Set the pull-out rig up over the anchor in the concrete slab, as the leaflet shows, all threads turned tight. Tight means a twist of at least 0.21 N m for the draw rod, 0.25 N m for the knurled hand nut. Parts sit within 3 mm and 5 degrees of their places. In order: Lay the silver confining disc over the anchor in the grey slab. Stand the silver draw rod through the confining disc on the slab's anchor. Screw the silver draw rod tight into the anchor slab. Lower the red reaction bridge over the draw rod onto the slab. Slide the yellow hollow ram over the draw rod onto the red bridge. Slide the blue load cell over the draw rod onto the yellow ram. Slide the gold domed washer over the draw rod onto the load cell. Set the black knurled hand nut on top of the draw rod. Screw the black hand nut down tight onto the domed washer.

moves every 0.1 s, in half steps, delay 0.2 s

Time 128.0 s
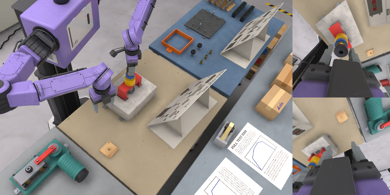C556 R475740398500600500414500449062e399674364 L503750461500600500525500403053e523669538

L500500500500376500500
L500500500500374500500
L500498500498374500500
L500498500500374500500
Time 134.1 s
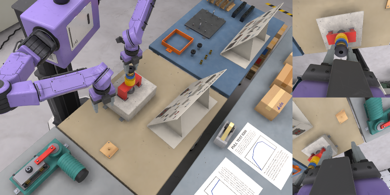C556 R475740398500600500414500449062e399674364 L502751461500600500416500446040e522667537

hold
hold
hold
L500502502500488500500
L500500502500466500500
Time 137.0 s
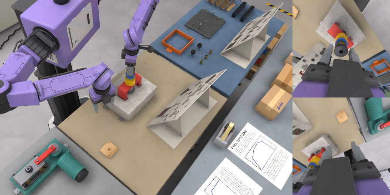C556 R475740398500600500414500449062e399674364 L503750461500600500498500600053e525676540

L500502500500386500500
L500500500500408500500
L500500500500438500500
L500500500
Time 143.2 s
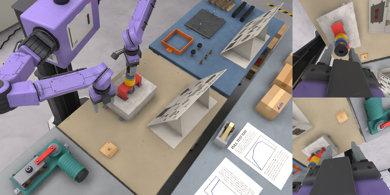C556 R475740398500600500414500449062e399674364 L502750461500600500543500410053e523669538

L500500500500376500500
L500500500500374500500
L500500502500374498500
L500500502500374498500
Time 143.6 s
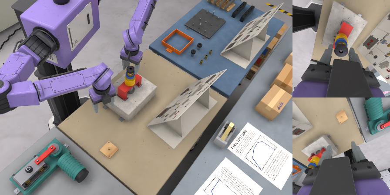C556 R475740398500600500414500449062e399674364 L502750461500600500595500468053e523671538

L500500500500376500500
L500500500500376500500
L500498500500376500500
L500500500500374500500
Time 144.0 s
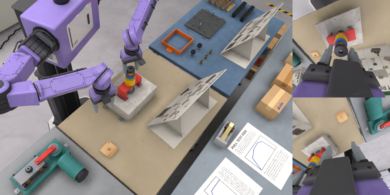C556 R475740398500600500414500449062e399674364 L502750461500600500588500547053e524673539

L498500500500374500500
L500500500500374500500
L500500500500376500500
L500500502500374500500
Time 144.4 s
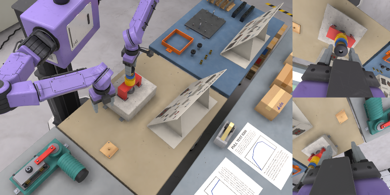C556 R475740398500600500414500449062e399674364 L502750461500600500528500596053e525675539

L500500500500374500500e507524503
L500500500500378500500
L500500500500398500500
L500500500500422500500
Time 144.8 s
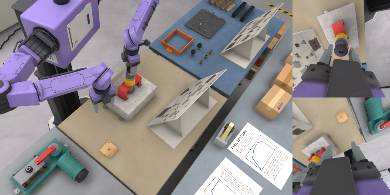C556 R475740398500600500414500449062e399674364 L502750461500600500450500587053e526678540

L500500500500456500500
hold
L500500500500496500500
hold
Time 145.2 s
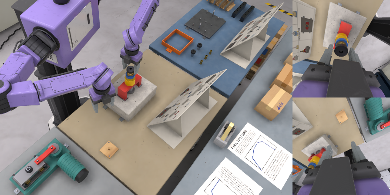C556 R475740398500600500414500449062e399674364 L503750461500600500413500549053e527681540

L500500500500500500460
L500500500500500500460
L498500502500500500460
L500500500500500500490
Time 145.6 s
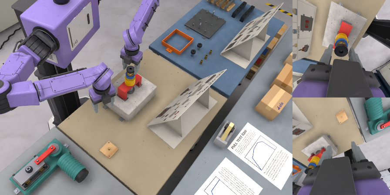C556 R475740398500600500414500449062e399674364 L503750461500600500412500547047e527681540

L500500500500512500490
L500500500500534500490
L500500500500564500500
L500500500500594500500
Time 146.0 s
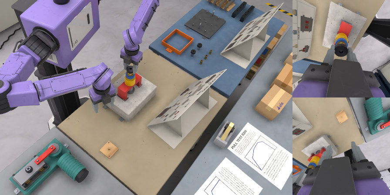C556 R475740398500600500414500449062e399674364 L503750461500600500414500551040e527681540

L500500500500614500500
L500498500500624500500
L500498500500626500500
L500498500500626500500
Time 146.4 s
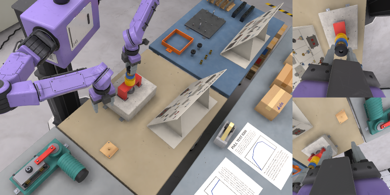C556 R475740398500600500414500449062e399674364 L503750461500600500458500591040e526679540

L500498500500624500500
L500498500500624500500
L500498502500626500500
L500498502500626500500
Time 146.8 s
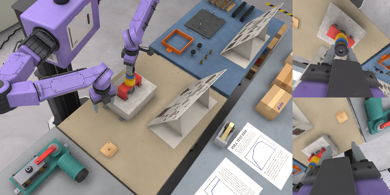C556 R475740398500600500414500449062e399674364 L503750461500600500536500593040e525676539

L500498502500626500500
L500498502500624500500
L500498502500626500500
L500498502500626500500
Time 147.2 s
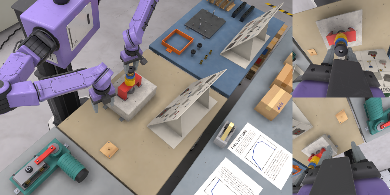C556 R475740398500600500414500449062e399674364 L503750461500600500592500539040e524673539

L500498502500626500500
L500498502500624500500
L500498502500624500500
L500498502500626500500
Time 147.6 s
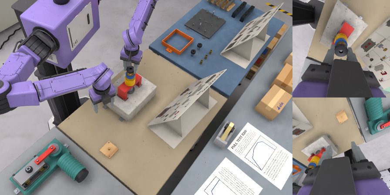C556 R475740398500600500414500449062e399674364 L502751461500600500592500460040e524671538

L500498502500626500500
L500498502500626500500
L500498502500626500500
L500498502500626500500
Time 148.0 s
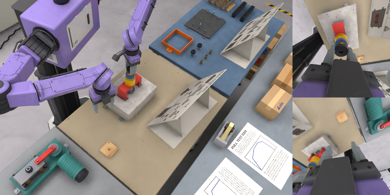C556 R475740398500600500414500449062e399674364 L502751461500600500536500407040e523669538

L500496500500628500500
L500496500500630500500
L500498502502620500490
L500498502502598500490
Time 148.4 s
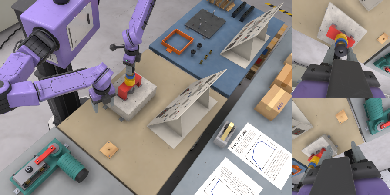C556 R475740398500600500414500449062e399674364 L503750461500600500460500408042e522668538

L498498502502566500490
L498498502500536500500
hold
hold
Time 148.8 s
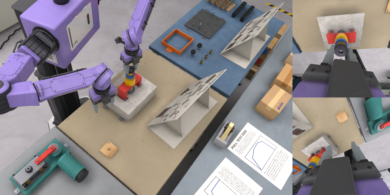C556 R475740398500600500414500449062e399674364 L502750461500600500418500443041e522667538

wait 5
L500500500
hold
hold
L500502500500502500515
hold
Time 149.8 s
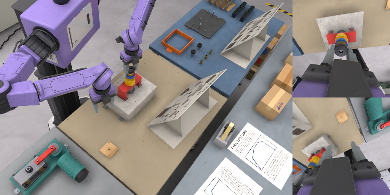C556 R475740398500600500414500449062e399674364 L502750461500600500416500446041e522667538

hold
hold
L498492502
L498480502
L501462506500498500500
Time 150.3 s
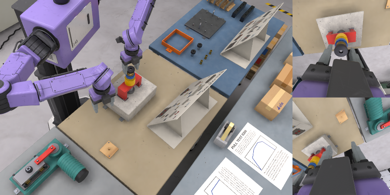C556 R475740398500600500414500449062e399674364 L502751461500600500416500446056e522667537

L506444513500492500500
L516440536500480500500
L531450568500464500500
L543468597500450500500
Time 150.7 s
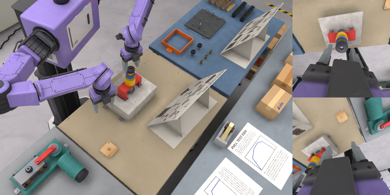C556 R475740398500600500414500449062e399674364 L503745462500600500417500445056e521664540

L552486613500444500500
L555498621502444500500
L555506623502448500500
L552510617502458500500
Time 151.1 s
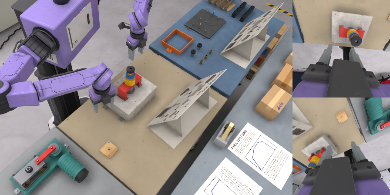C556 R475740398500600500414500449062e399674364 L510737477500600499435500424056e519662559

L547510606502470500500
L537510585502482502500
L525508561
L516506536502496500500
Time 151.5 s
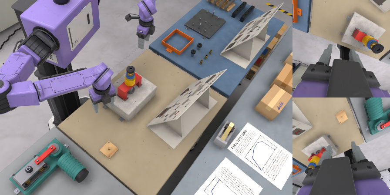C556 R475740398500600500414500449062e399674364 L519739498500600499458499409056e513668581

hold
hold
hold
hold
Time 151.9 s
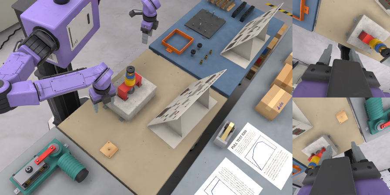C556 R475740398500600500414500449062e399674364 L523740507500600499462499408056e509671589

hold
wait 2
L502500500
hold
hold
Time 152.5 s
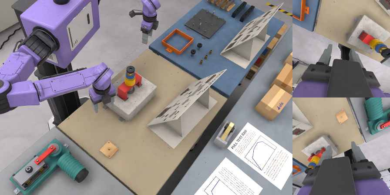C556 R475740398500600500414500449062e399674364 L523740507500600500462500408056e509671589

hold
hold
hold
hold
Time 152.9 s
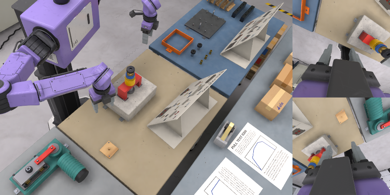C556 R475740398500600500414500449062e399674364 L523740507500600500462500408056e509671589

hold
hold
hold
hold
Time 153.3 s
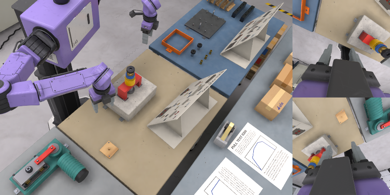C556 R475740398500600500414500449062e399674364 L523740507500600500462500408056e509671589

done
